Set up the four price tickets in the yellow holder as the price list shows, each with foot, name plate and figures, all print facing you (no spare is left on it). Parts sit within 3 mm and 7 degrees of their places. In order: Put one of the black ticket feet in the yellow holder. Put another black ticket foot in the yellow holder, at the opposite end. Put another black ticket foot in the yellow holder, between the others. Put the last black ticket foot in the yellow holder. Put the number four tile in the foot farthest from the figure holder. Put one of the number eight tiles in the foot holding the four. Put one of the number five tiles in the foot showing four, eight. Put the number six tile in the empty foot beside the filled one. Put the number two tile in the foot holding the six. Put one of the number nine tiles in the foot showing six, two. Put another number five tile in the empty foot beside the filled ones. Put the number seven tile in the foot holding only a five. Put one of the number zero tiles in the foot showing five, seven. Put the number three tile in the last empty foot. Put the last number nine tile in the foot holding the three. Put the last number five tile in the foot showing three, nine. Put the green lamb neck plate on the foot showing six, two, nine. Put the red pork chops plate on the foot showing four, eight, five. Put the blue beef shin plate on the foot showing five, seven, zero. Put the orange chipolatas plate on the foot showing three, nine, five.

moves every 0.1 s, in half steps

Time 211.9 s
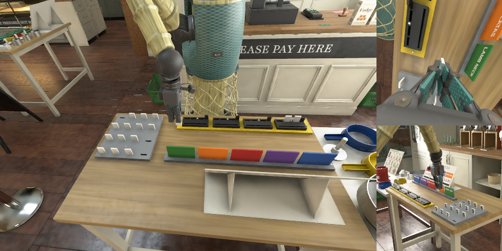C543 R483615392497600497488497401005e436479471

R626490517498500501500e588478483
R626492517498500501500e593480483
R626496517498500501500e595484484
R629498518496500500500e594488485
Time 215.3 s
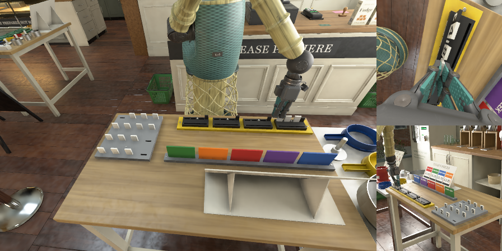C543 R596631408492599489489488401005e526491457

R500500500
hold
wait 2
R507502505e501504497
R513504507e496510488
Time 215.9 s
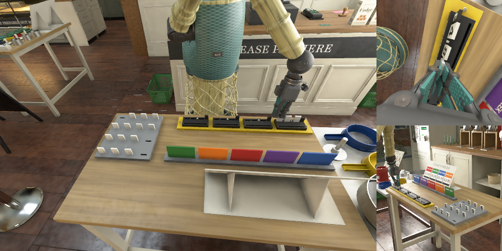C543 R596631408492599489489488401005e526491457

R506506503509500495500
R499508498517498489500
R495510496518498486500
R494508497513500491500
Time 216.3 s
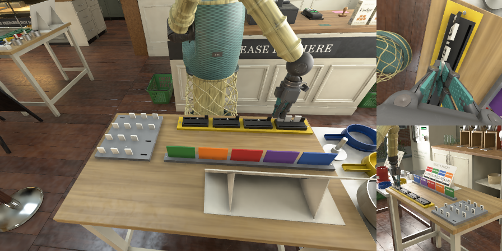C543 R596631407497600496488496401005e517495450

R497506499507500496500
R498500501504500498500
R499500503
hold
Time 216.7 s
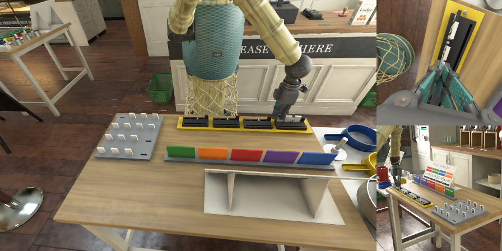C543 R596632407500600500489500401005e514497447

hold
R501502502
R501506502
R501508502
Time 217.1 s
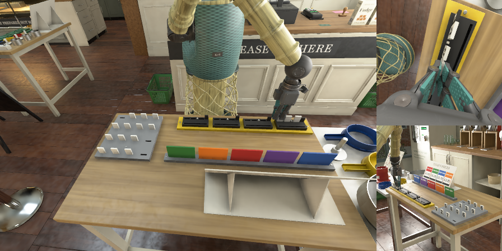C543 R596633407499600500489500401005e514497447

R501508502500500500514
hold
hold
hold
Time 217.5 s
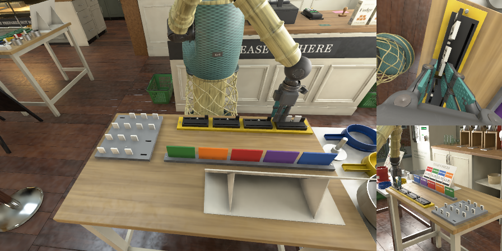C543 R596634407499600500489499401020e515497447

R499500498
hold
hold
hold
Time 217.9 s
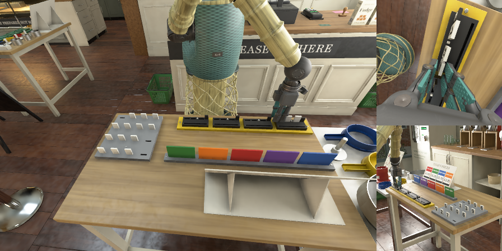C543 R596634407499600500489500401020e515498447

R500484500
R498468501500500500503e483486507
R488456502e471480509
R469458501e465470516
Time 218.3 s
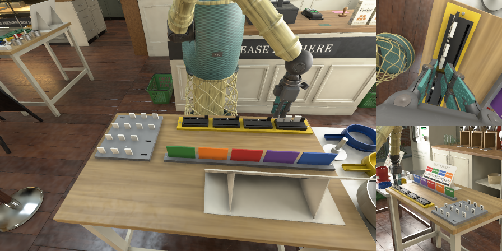C543 R594627407500600499489499401020e512495448

R433466501e465450532
R400476503e466438547
R378482503e447442541
R369488503e442448540
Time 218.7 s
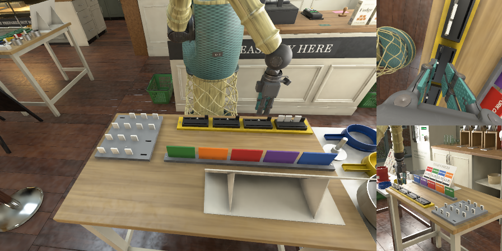C543 R572622408500600499489499401023e502483456

R366492503e433458535
R367492504e419468527
R367492504e406476520
R364494504e404480519
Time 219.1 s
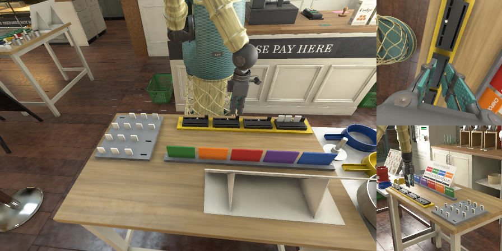C543 R543621409500600499489499401023e485476462

R366496503e406484522
R367496504e405488525
R367496504501500502500e404492528
R366496503e405494530
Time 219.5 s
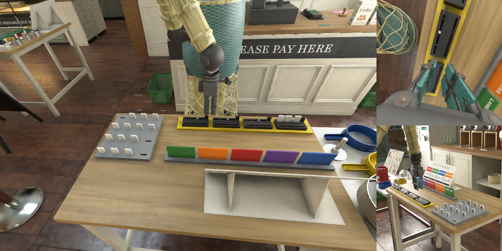C543 R514620410501600500489500401023e463473468

R366498503e405498534
R367498504e406502536
R367498504e408504539
R366498503e409508541
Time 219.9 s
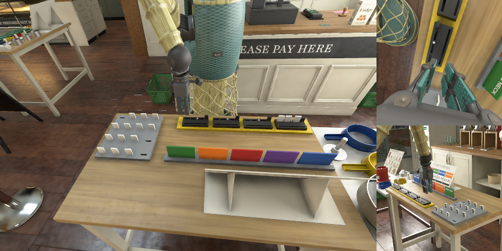C543 R485620410501600500489500401023e441473476

R366500503e410512543
R364500504e413514546
R366500503e417518548
R366500503e420522549
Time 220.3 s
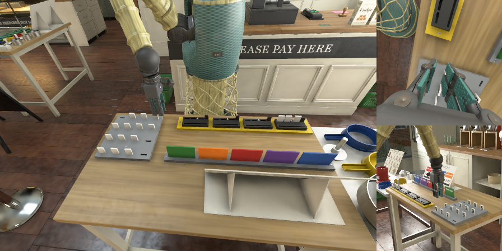C543 R456620411501600500489500401023e421477486

R364502504e422524550
R366502503501500502500e426526548
R366504503e432530547
R366506503e437532544
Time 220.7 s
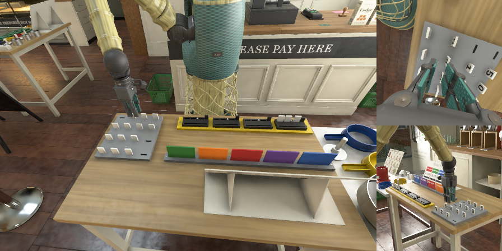C543 R428621412501600500489500401023e403483497

R375506502e444532540
R386508501e451530532
R408510501e464526521
R428512501e474520511
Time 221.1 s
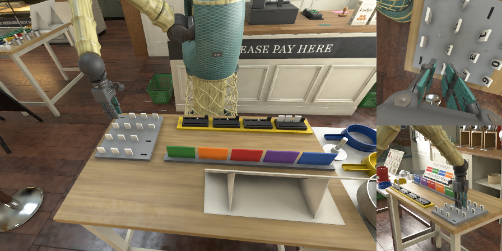C543 R406623413501600500489500401023e391490505

R457512500e488512502
R481512499e497508495
R497510499e501502493
R500504500
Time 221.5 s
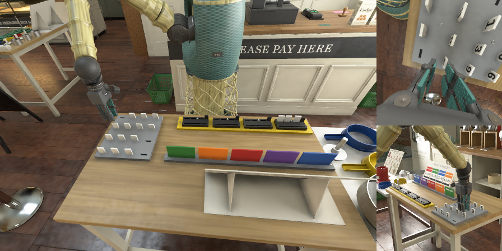C543 R402626412500600500489500401023e389493505

hold
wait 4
R502498499
hold
hold
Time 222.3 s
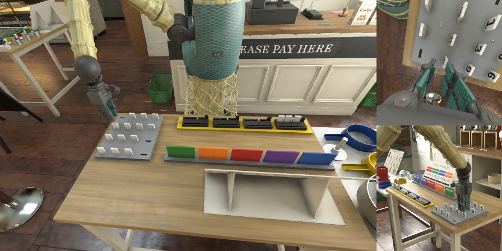C543 R401626412500600500489500401023e389493505

hold
R501504493
R502512486
R501526484
R501536488
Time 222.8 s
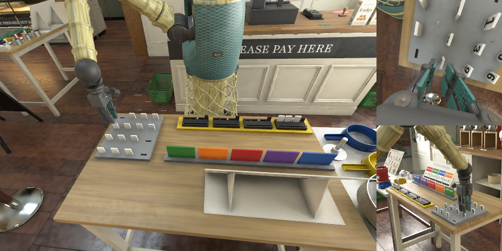C543 R402629410500600500489500401023e390494501

R500536496e496518480
R500530500e493516488
R501520502
R503510501
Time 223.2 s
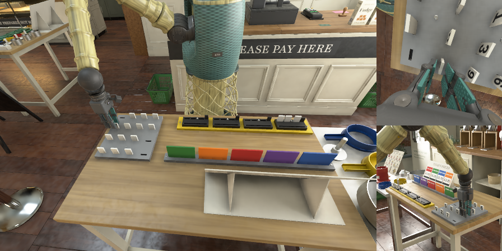C543 R401635409500600500489500401023e389497498

hold
hold
R501500502500500500477
hold
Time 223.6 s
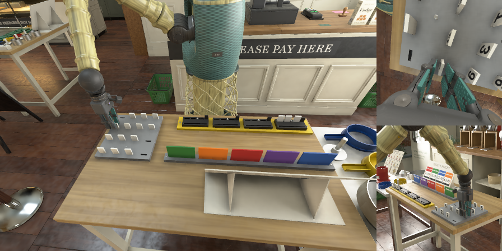C543 R401636410500600500489500401023e389497497

hold
hold
hold
hold
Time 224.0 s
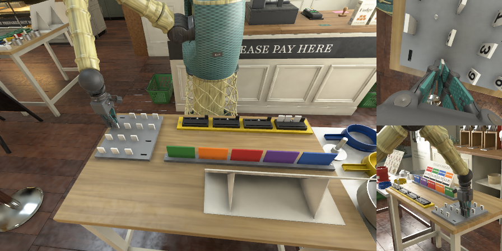C543 R401636409500600500489500401005e389497497

hold
hold
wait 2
R500486500
R500472500
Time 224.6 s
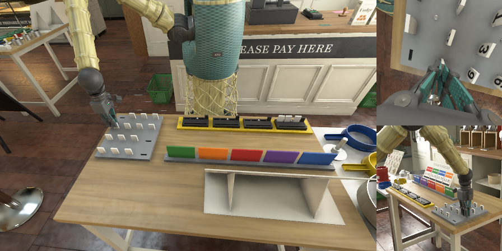C543 R401634409500600500489500401005e389497498

R503452501e501484524
R507438501e503478532
R525438500e515470524
R552448500e528466510
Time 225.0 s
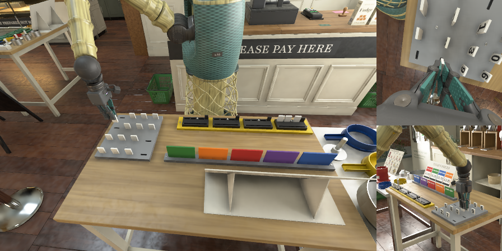C543 R405623410500600500489500401005e391492503

R587460497499500503500e544460493
R614468499e557454479
R629476500498500501500e566454470
R632482501497500499500e568458466
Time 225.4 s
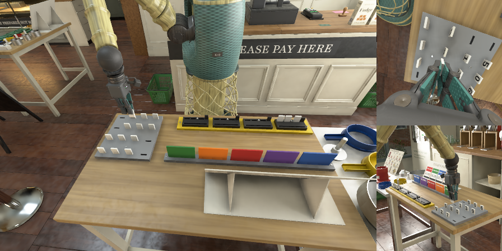C543 R429616409498600499489499401005e403482499

R631488499496500500500e570462466
R631490499e574466464
R632492501498500501500e579470461
R632492498e583472461
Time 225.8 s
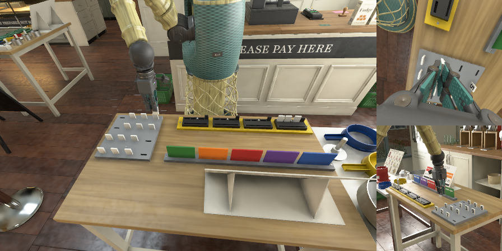C543 R457614410496600497489496401005e421474491

R632494498497498499500e588474461
R632496498497498499500e589478462
R632498501497500499500e591482463
R633498500497500499500e595486466
